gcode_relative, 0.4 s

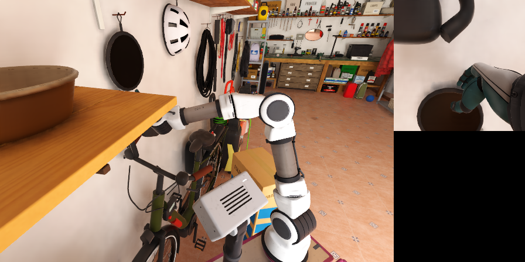R 840 320 1419, 88 -17 44, 32 91 -28, 44, tips 15 17 124, 21 76 125, 4 77 125, -12 77 122. Camera 22 412 1666, 79 -39 -48, -45 -89 -1

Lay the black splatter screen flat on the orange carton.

G91 G1 X7.4 Y12.6 Z2.2 A-2.5 B-2.2 C2.0 S44.1
